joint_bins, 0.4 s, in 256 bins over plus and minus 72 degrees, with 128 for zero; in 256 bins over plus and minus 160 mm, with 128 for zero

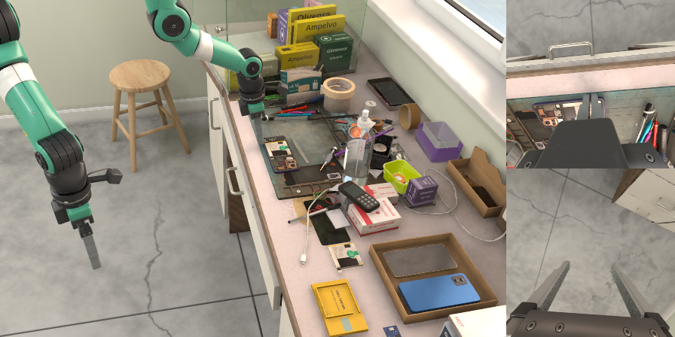R joints -30 45 2 1 -46 107, 336 -5 852, 1 2 -100, 98 21 1, 80. L joints 94 2 60 3 -53 169, -9 468 789, 3 15 -99, -100 10 -1, 3. Torso joints 478. Base. Camera 1065 105 1616, -73 24 -64, 29 96 2

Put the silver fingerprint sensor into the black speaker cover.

128 128 128 128 128 128 255 129 147 101 126 129 129 18 128 128 128 128
